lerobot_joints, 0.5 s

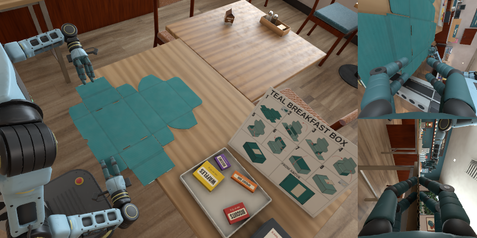R joints -27 9 10 83 104 -91 -123, 251 -132 1, 20 98 0, -1 1 100, 0, tips 18 -5 131, 19 9 131, -19 8 132, -19 -6 131. L joints -3 33 6 90 95 -101 88, 365 235 88, -11 -88 -45, 0 -46 89, 35, tips 19 26 131, 19 -25 131, -19 -26 132, -19 25 131. Torso joints 731. Base. Camera 123 -582 899, 44 41 -80, 78 -61 11
{"right_j1.pos": -27.2, "right_j2.pos": 9.3, "right_j3.pos": 10.2, "right_j4.pos": 82.5, "right_j5.pos": 104.3, "right_j6.pos": -91.2, "right_j7.pos": -123.0, "right_grip.pos": 0, "right_thumb_x.pos": 18.3, "right_thumb_y.pos": -5.2, "right_thumb_z.pos": 130.9, "right_index_x.pos": 18.6, "right_index_y.pos": 8.5, "right_index_z.pos": 130.7, "right_middle_x.pos": -18.6, "right_middle_y.pos": 7.7, "right_middle_z.pos": 131.6, "right_ring_x.pos": -18.6, "right_ring_y.pos": -6.0, "right_ring_z.pos": 131.1, "left_j1.pos": -3.0, "left_j2.pos": 32.8, "left_j3.pos": 6.1, "left_j4.pos": 90.1, "left_j5.pos": 95.5, "left_j6.pos": -100.9, "left_j7.pos": 87.8, "left_grip.pos": 31, "left_thumb_x.pos": 18.6, "left_thumb_y.pos": 25.8, "left_thumb_z.pos": 131.3, "left_index_x.pos": 18.6, "left_index_y.pos": -25.2, "left_index_z.pos": 131.2, "left_middle_x.pos": -18.6, "left_middle_y.pos": -25.9, "left_middle_z.pos": 131.6, "left_ring_x.pos": -18.6, "left_ring_y.pos": 25.4, "left_ring_z.pos": 131.2, "t1.pos": 731.4, "forward.pos": 0.0, "left.pos": 0.0, "turn_left.pos": 0.0}

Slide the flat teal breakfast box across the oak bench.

{"right_j1.pos": -44.9, "right_j2.pos": 7.3, "right_j3.pos": 12.8, "right_j4.pos": 88.5, "right_j5.pos": 105.4, "right_j6.pos": -95.0, "right_j7.pos": -133.8, "right_grip.pos": 0, "right_thumb_x.pos": 18.3, "right_thumb_y.pos": 5.1, "right_thumb_z.pos": 126.0, "right_index_x.pos": 18.6, "right_index_y.pos": -6.3, "right_index_z.pos": 123.1, "right_middle_x.pos": -18.6, "right_middle_y.pos": -10.0, "right_middle_z.pos": 122.7, "right_ring_x.pos": -18.6, "right_ring_y.pos": 10.0, "right_ring_z.pos": 122.5, "left_j1.pos": -7.3, "left_j2.pos": 32.7, "left_j3.pos": 7.8, "left_j4.pos": 92.8, "left_j5.pos": 95.6, "left_j6.pos": -100.3, "left_j7.pos": 86.7, "left_grip.pos": 31, "left_thumb_x.pos": 18.6, "left_thumb_y.pos": 26.0, "left_thumb_z.pos": 131.6, "left_index_x.pos": 18.6, "left_index_y.pos": -25.1, "left_index_z.pos": 131.2, "left_middle_x.pos": -18.6, "left_middle_y.pos": -26.0, "left_middle_z.pos": 131.5, "left_ring_x.pos": -18.6, "left_ring_y.pos": 24.6, "left_ring_z.pos": 131.2, "t1.pos": 731.4, "forward.pos": 0.0, "left.pos": 0.0, "turn_left.pos": 0.0}
